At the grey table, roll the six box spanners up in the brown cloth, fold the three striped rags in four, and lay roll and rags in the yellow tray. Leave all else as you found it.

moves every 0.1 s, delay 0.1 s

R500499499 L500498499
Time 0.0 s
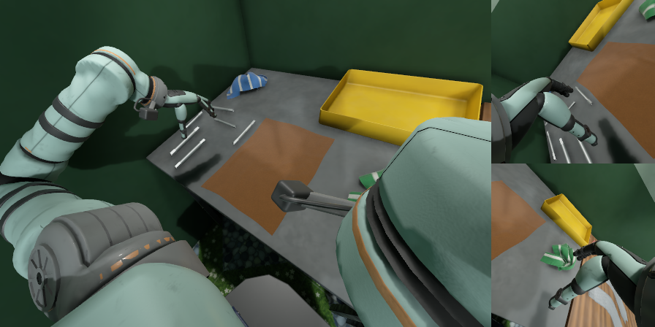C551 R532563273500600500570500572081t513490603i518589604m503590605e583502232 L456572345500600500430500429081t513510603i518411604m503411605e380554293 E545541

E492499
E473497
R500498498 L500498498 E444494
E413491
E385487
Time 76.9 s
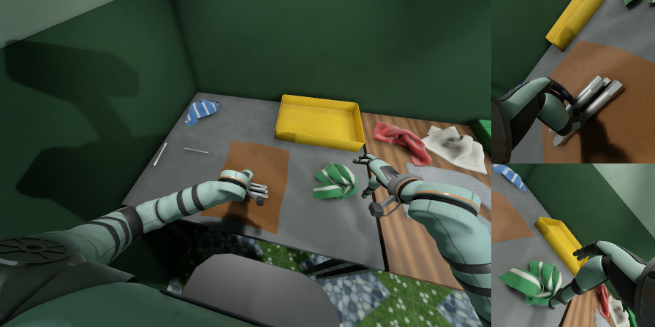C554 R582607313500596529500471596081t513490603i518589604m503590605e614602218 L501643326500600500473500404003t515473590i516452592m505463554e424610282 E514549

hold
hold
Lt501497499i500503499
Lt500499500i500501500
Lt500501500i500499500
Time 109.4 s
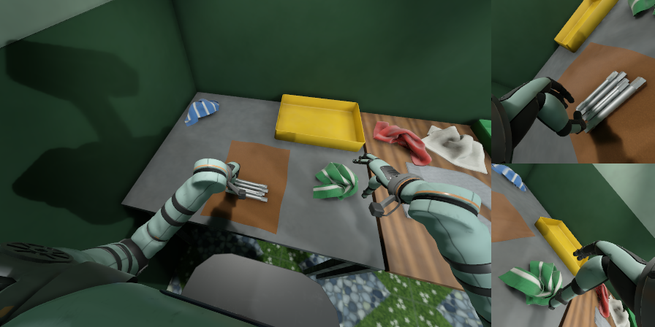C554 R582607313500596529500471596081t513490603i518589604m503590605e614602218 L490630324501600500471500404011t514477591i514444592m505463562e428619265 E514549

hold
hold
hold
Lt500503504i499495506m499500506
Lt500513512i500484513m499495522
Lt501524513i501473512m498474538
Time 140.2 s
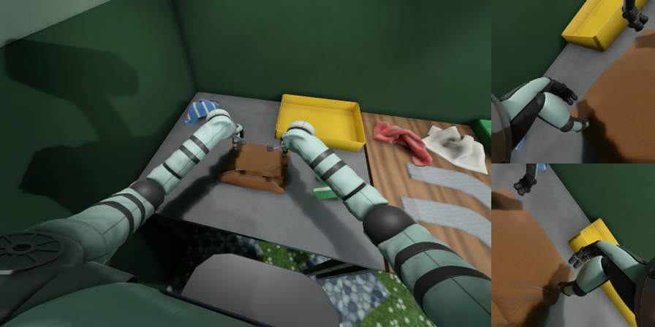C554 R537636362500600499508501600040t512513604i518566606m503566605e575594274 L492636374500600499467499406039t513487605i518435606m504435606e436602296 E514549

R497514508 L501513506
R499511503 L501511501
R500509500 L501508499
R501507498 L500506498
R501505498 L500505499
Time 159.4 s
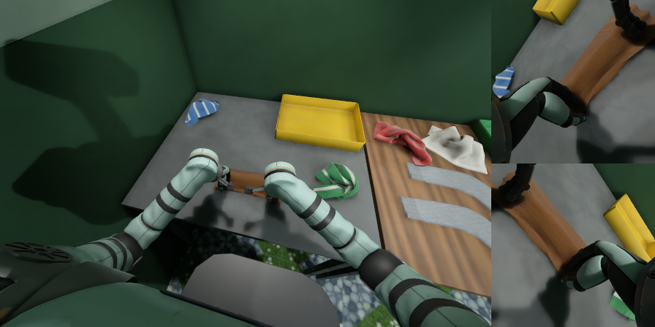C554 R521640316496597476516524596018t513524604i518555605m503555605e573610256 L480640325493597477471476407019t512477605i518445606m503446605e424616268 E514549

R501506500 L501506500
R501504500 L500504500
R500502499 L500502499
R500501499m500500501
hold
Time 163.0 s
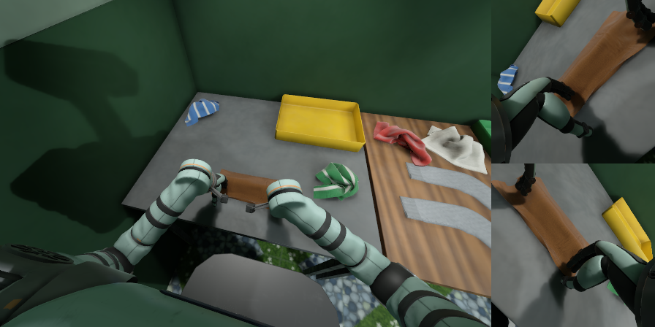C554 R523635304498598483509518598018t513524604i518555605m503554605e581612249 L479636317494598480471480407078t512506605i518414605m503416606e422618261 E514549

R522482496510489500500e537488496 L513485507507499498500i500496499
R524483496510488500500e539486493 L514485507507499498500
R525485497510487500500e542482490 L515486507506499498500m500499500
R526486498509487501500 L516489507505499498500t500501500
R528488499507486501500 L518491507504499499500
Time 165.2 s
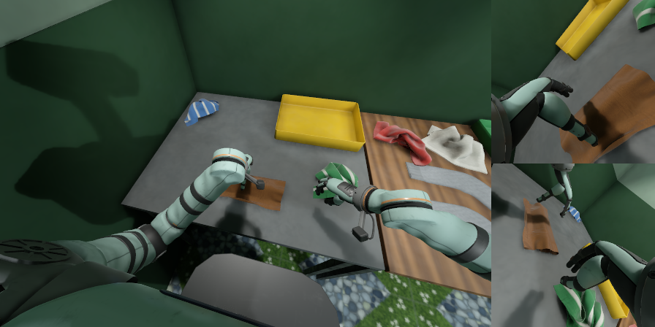C554 R557620305491598515450482585018t513524604i518555605m503554605e628580229 L500625328500600500475500403081t513511603i518411604m503411606e438617273 E514549

hold
L500501501
L501505502
L502510504
L503513505
L503515506
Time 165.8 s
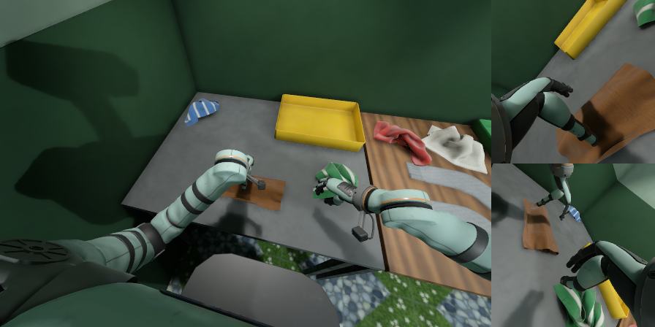C554 R557620305491598515450482585018t513524604i518555605m503554605e628580229 L501629330500600500475500403081t513511603i518411604m503411606e437617274 E514549

L503515505
L502514503e494497504
L501512501
L500511500
L499510499
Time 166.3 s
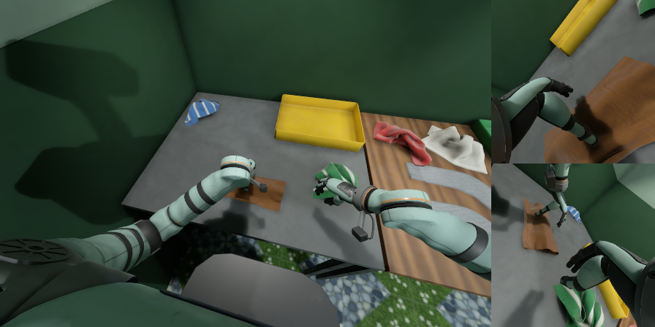C554 R557620305491598515450482585018t513524604i518555605m503554605e628580229 L503637332500600500475500403081t513511603i518411604m503411606e435616275 E514549

L499509499
L499509499
L499509499
L499508500
L500505500
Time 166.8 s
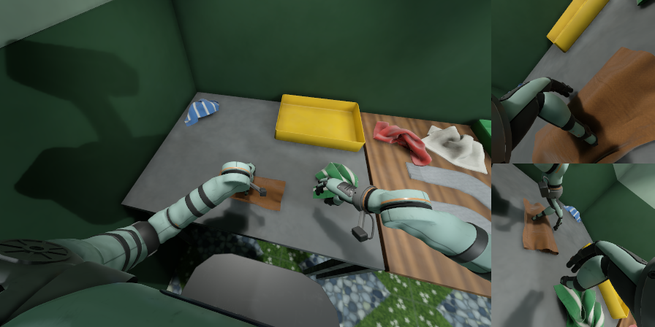C554 R557620305491598515450482585018t513524604i518555605m503554605e628580229 L503643332500600499475500403081t513511603i518411604m503411606e433616274 E514549

L500502499
L499500499
hold
hold
Lt500496501i500503501m500503500
Lt500494501i500505501m500505499
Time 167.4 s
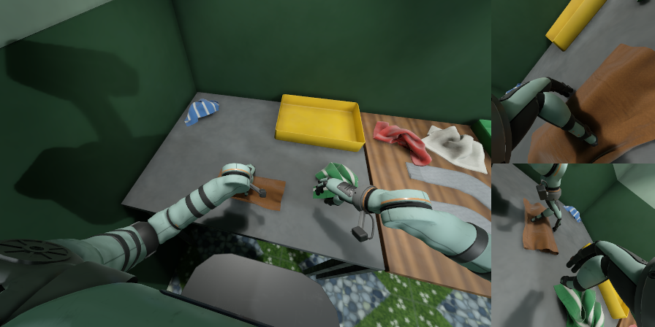C554 R557620305491598515450482585018t513524604i518555605m503554605e628580229 L503645332500600500475500403081t513511603i518411604m503411606e433616274 E514549

Lt500494501m500504500
Li500506500m500505500
Li500505500m500506500
Li500505500
Lt500498500i500505500m500505500
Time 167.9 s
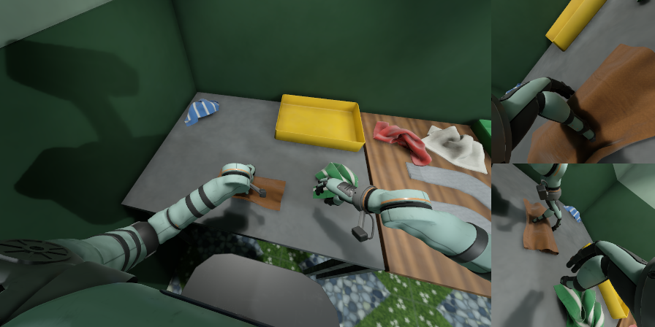C554 R557620305491598515450482585018t513524604i518555605m503554605e628580229 L503645332500600500475500403074t513505604i518419605m503418605e433616274 E514549

Li500505500m500505500
Lt500497500i500505500m500505500
Lt499496499i500506500m500505500
Lt499495500i500506500m500505500
Lt500494500i500506500m500505500
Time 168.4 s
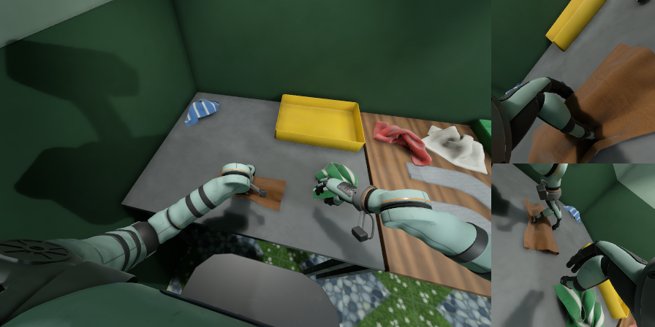C554 R557620305491598515450482585018t513524604i518555605m503554605e628580229 L503645332500600500475500403066t513503604i518425605m503425605e433616274 E514549

Lt500493500i500506500m500505500
Lt500493500i500506500m500505500
Lt500493500i500506500m500505500
Lt500493500i500506500m500505500
Lt500493500m500505500
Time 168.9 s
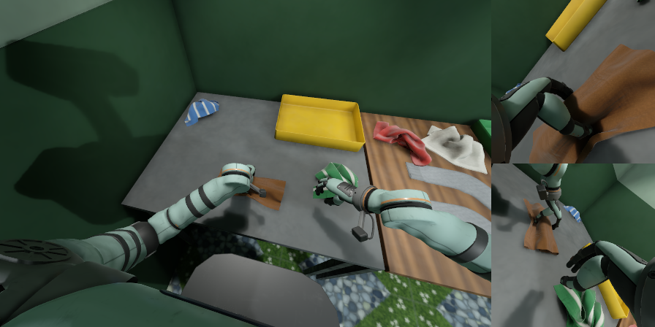C554 R557620305491598515450482585018t513524604i518555605m503554605e628580229 L503645332500600500475500403054t513498604i518431605m503431605e433616274 E514549

Lt500498501i500505500m500505500
Li500505500m500505500
Lm500506499
Lt500499500i500505500m500506499
Li500505500m500506500
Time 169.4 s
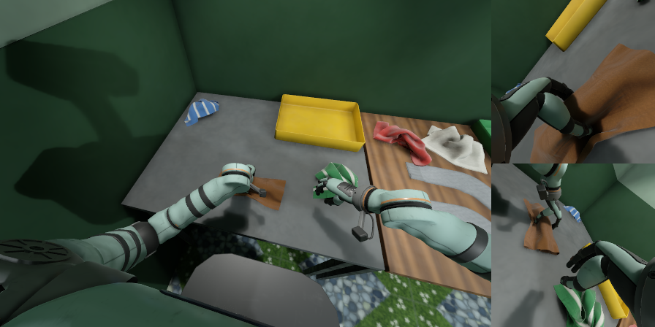C554 R557620305491598515450482585018t513524604i518555605m503554605e628580229 L503645332500600500475500403050t512498605i518435605m503436605e433616274 E514549

Lt500499500i500505500
Li500506500m500506500
Lm500507499
Li500506499m500507499
Lt500497500i500507499m500507499
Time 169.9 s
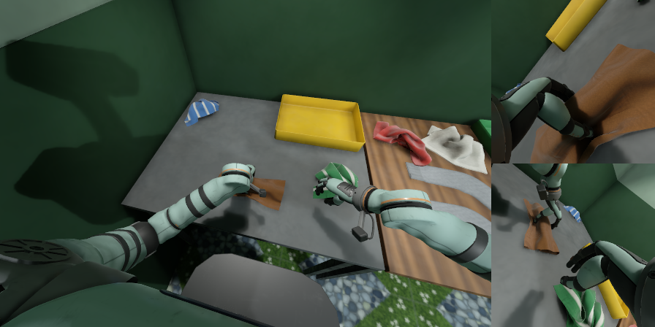C554 R557620305491598515450482585018t513524604i518555605m503554605e628580229 L503645332500600500475500403049t512501604i518439606m503440606e433616274 E514549

Lt500498500m500507499
Lm500502499
Lt500491501m500504498
Lt500484501i499508498m500506498
Lt501478500i499512497m500508497
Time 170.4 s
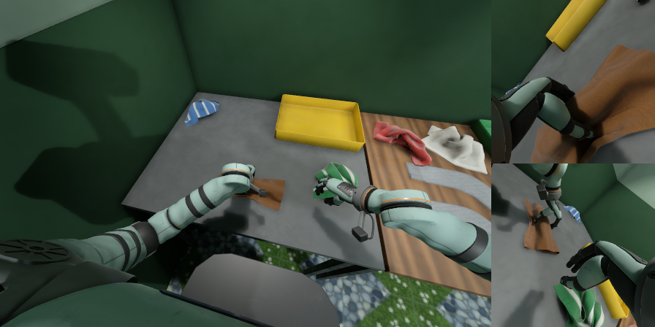C554 R557620305491598515450482585018t513524604i518555605m503554605e628580229 L503645332500600500475500403048t513502604i518441606m503441606e433616274 E514549

hold
hold
hold
hold
hold
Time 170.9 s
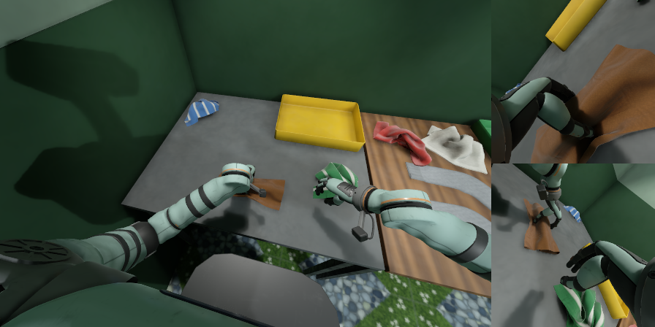C554 R557620305491598515450482585018t513524604i518555605m503554605e628580229 L503645332500600499475500403047t513501604i518441606m503441606e433616274 E514549

hold
hold
hold
hold
hold
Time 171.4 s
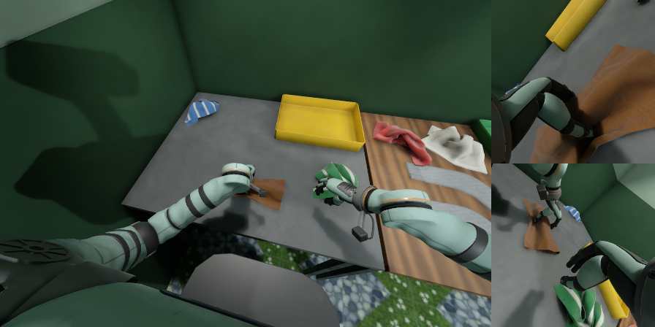C554 R557620305491598515450482585018t513524604i518555605m503554605e628580229 L503645332500600499475500403047t513501604i518441606m503441606e433616274 E514549

hold
hold
hold
hold
hold
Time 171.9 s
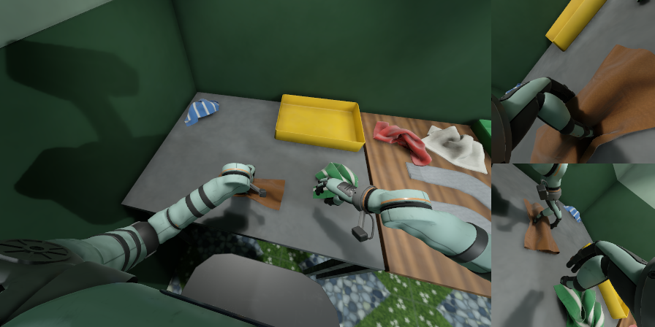C554 R557620305491598515450482585018t513524604i518555605m503554605e628580229 L503645332500600499475500403047t513501604i518441606m503442606e433616274 E514549

hold
Lt501475499i500514496m501509497
Lt501474499i500515496
Lm501510497
hold
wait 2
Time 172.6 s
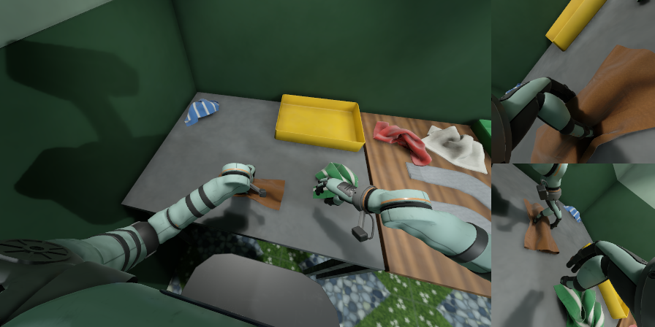C554 R557620305491598515450482585018t513524604i518555605m503554605e628580229 L503645332500600499475500403046t513501604i518442606m504442606e433616274 E514549

L500498499
L500496499
L499495499
L499494499
L499495499t501475498i499514495m500508497
L499495500t501476497i499514495m500509497
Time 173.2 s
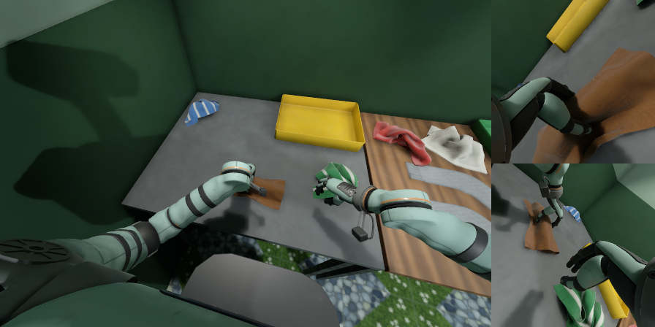C554 R555621307491598515450482585018t513524604i518555605m503554605e626581232 L501643334500600499475499403038t513495605i518444605m504445605e431617276 E514549

L499495500t501477496i499515495m500509497
L499495499t501481497i499514497m500510498
L499494499t501489498i499510498m500507499
L499493499t500494499i499507499m500505500
L499493499t501493499i500507499m500505500
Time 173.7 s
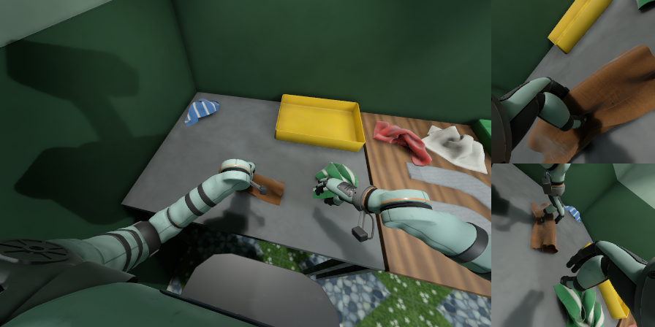C554 R557620305491598515450482585018t513524604i518555605m503554605e628580229 L503640332500600499475499403012t513480603i517456603m503455603e434616274 E514549

Lt501491498i500508498m500506499
L500496499t501488498i500509498m500506499
Lt501486497i499510497m501507498e499498504
Lt501484496i498511496m501508498
L499497499t501482495i498513495m501509497
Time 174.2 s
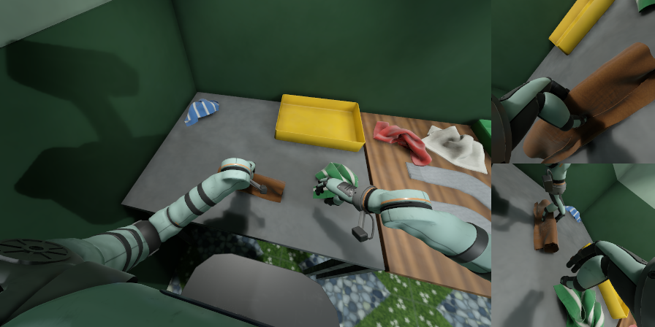C554 R557620305491598515450482585018t513524604i518555605m503554605e628580229 L503639332500600500475500403010t513481604i518458605m504458605e434616275 E514549

Lt502480494i499514494m500509496
Lt502478494i500515494m500509496
Lt502475493i500515493m501509496
Li499515493
Lt502475493i498516492
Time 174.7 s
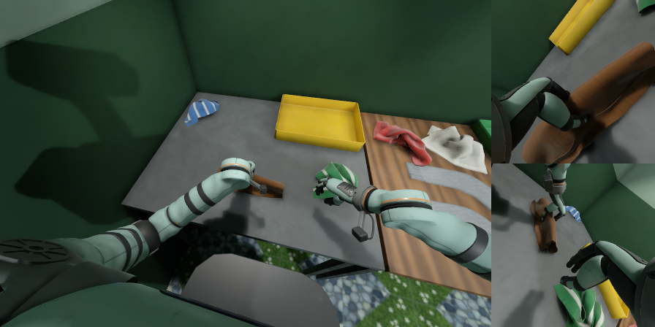C554 R557620305491598515450482585018t513524604i518555605m503554605e628580229 L503639332500600500475500403008t513482604i518460605m502461606e434616275 E514549

hold
Lt502474493i497516492
hold
hold
Lt503474492
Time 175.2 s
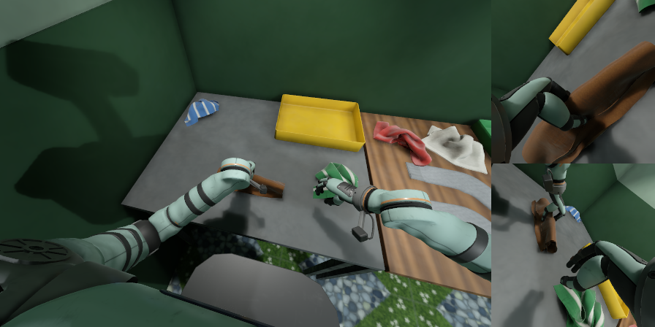C554 R557620305491598515450482585018t513524604i518555605m503554605e628580229 L503639332500600500475500403008t512482604i518460605m502461606e434616275 E514549

hold
hold
hold
hold
L499496500
L499495500
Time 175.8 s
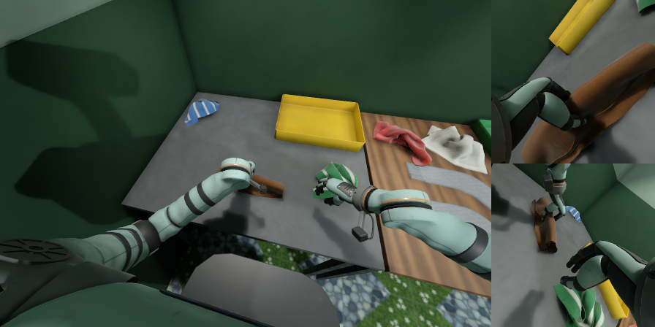C554 R557620305491598515450482585018t513524604i518555605m503554605e628580229 L503639332500600500475500403008t512482604i519460605m502461606e434616275 E514549

L500494499t503473492
L500492499
L499490499
L499489499
L499489499
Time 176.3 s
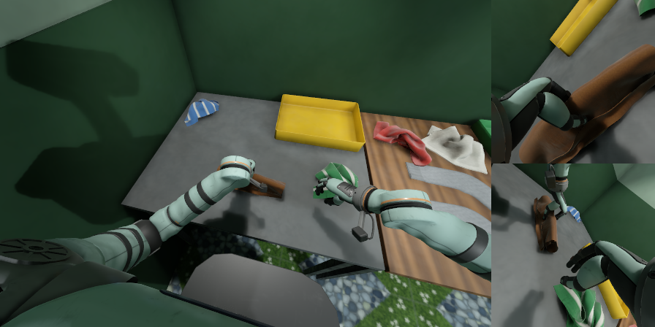C554 R557620305491598515450482585018t513524604i518555605m503554605e628580229 L503636332500600500475500403008t512481605i519460605m502461606e435616275 E514549

L500489499
L500490500
L499490500
L499489499
L499489499
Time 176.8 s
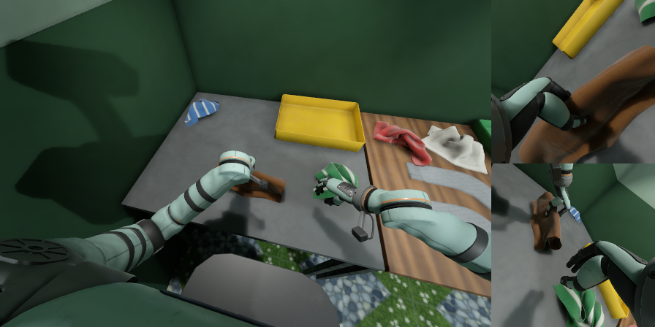C554 R557620305491598515450482585018t513524604i518555605m503554605e628580229 L503632332500600500475500403008t512481605i519460605m502461606e437616276 E514549

L499490499
L500490499
L500489499
L499489499
L499491499
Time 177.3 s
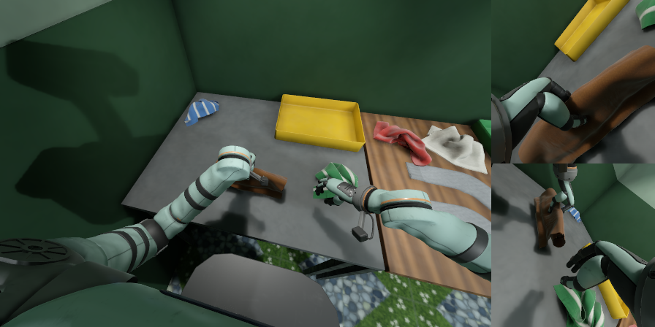C554 R557620305491598515450482585018t513524604i518555605m503554605e628580229 L503627332500600500475500403008t512481605i519460605m502461606e439616276 E514549

L499492499
L499493499
L499494499
hold
hold
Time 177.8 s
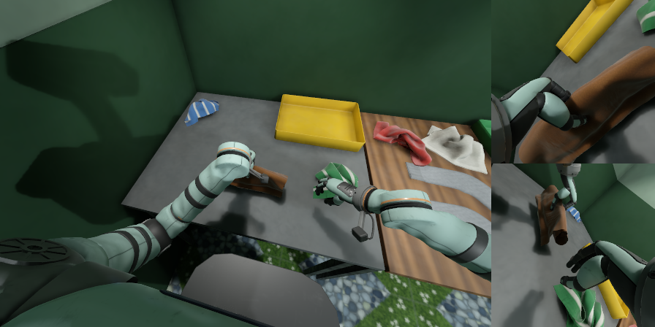C554 R557620305491598515450482585018t513524604i518555605m503554605e628580229 L503624332500600500475500403008t512481605i519460605m502461606e441616276 E514549

hold
hold
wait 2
L496497501
L492496503
L487496506e489497505
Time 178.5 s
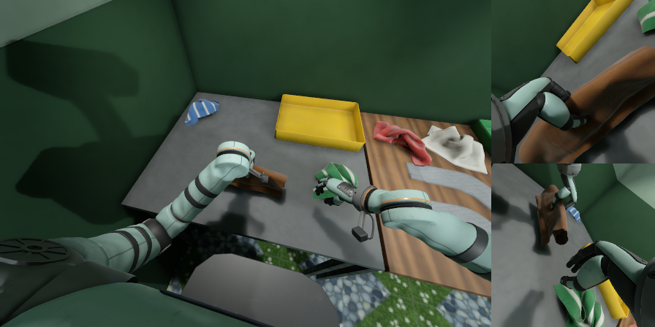C554 R557620305491598515450482585018t513524604i518555605m503554605e628580229 L502624332500600500475500403008t512481605i519460605m502461606e441616276 E514549

L483495509
L479494511
L477494511
L476494512
L476494512
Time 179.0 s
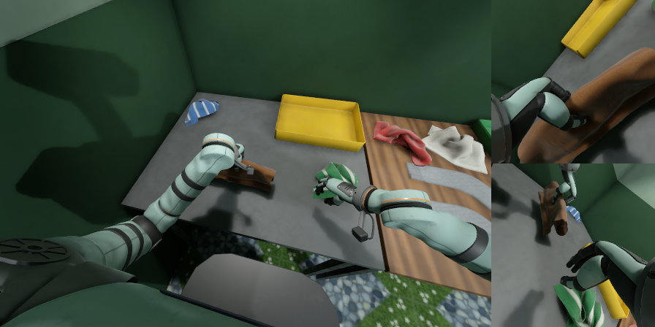C554 R557620305491598515450482585018t513524604i518555605m503554605e628580229 L492622338500600500475500403008t512481605i519460605m502461606e432614279 E514549

L476494512
L477494513
L477495513e482492505
L477496513
L477497513500499500500
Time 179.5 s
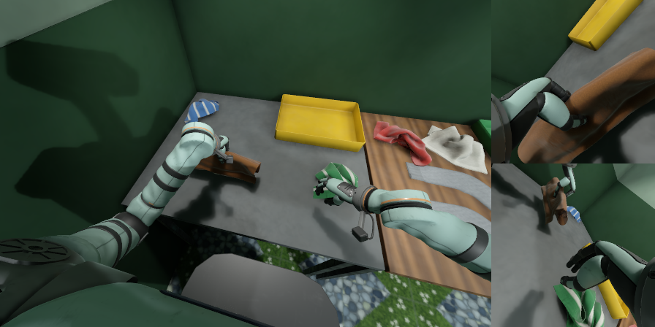C554 R557620305491598515450482585018t513524604i518555605m503554605e628580229 L480620345500600500475500403008t512481604i519460605m502461606e424611280 E514549

L477498513500498500500
L478498514
L478498514501499500500
L477498514501498500500
L477499513
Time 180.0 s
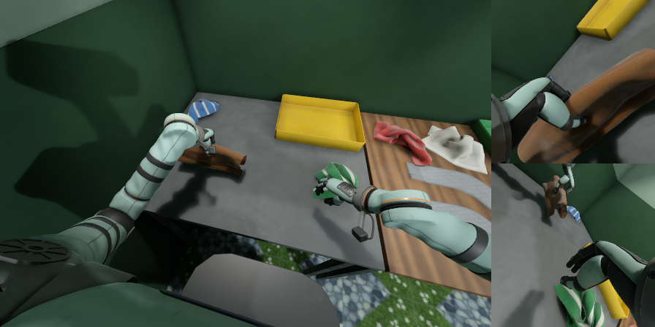C554 R557620305491598515450482585018t513524604i518555605m503554605e628580229 L468620354501600500477500403008t512481604i519460605m502461606e417607281 E514549

L478498513500499500500
L478498514500498501500
L478498514
L478498513500499500500
L479499512500499500500
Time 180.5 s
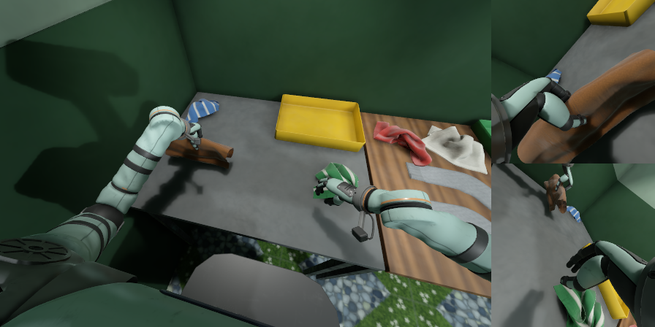C554 R557620304491598515450482585018t513524604i518555605m503554605e628580229 L455621362500600500480500402008t512481604i519460605m502461606e412604282 E514549

L480500512501498500500
L483501509
L486503506
L489504504
L491505501
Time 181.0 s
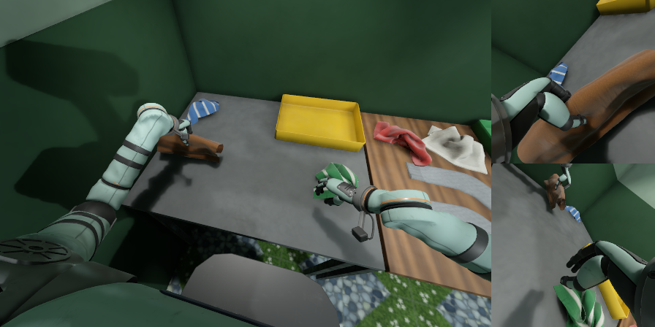C554 R557620304491598515450482585018t513524604i518555605m503554605e628580229 L445623368500600500482500402008t511481604i519460605m502461606e408601283 E514549

L492506499
L494506497
L496505495
L497505493
L498505492
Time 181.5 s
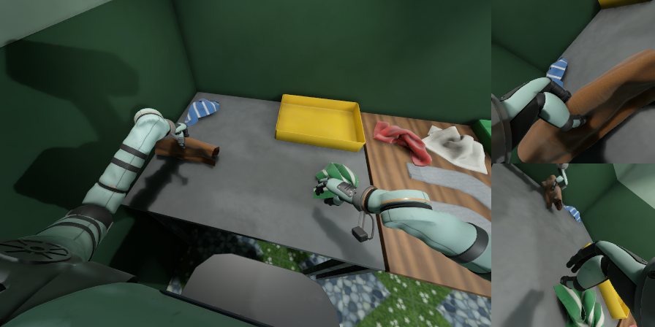C554 R557620304491598515450483585018t513524604i518555605m503554605e628580229 L441628368500600500482500402008t511481604i519460605m502461606e407602280 E514549

L498504491
L498503491
L498502491
L498503490499500500500
L498502489
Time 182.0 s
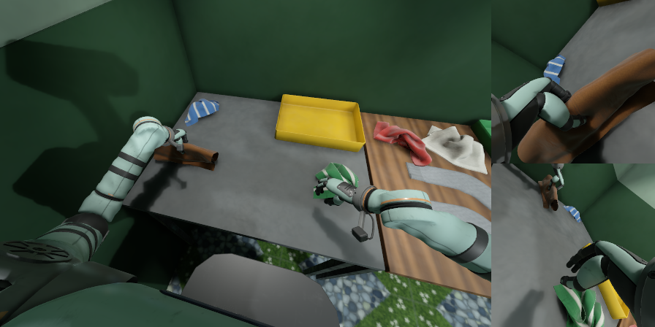C554 R557620304491598515450483585018t513524604i518555605m503554605e628580229 L440632363500600500482500402008t511481604i519460605m502461606e405604274 E514549

L498501489
L498502489
L498502490
L498502490
L498501491
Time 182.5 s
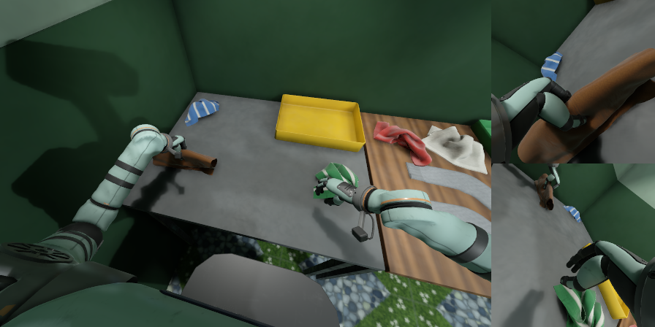C554 R557620305491598515450482585018t513524604i518555605m503554605e628580229 L438634358500600500482500402008t511481604i519460605m502461606e403605270 E514549

L498500491
L498499493
L499499496
L500498498
hold
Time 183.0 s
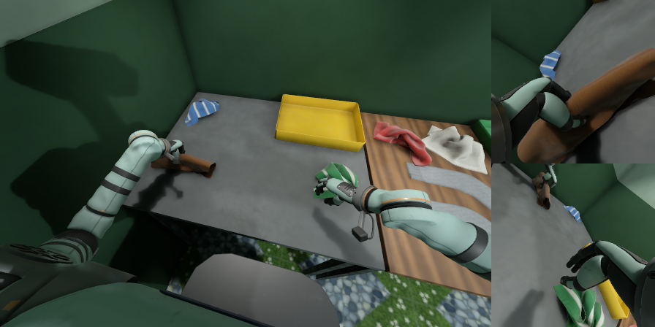C554 R557620305491598515450482585018t513524604i518555605m503554605e628580229 L438636355500600500482500402008t511481604i519460605m502461606e402606267 E514549

hold
hold
hold
L501497499
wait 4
L500497498499500500500
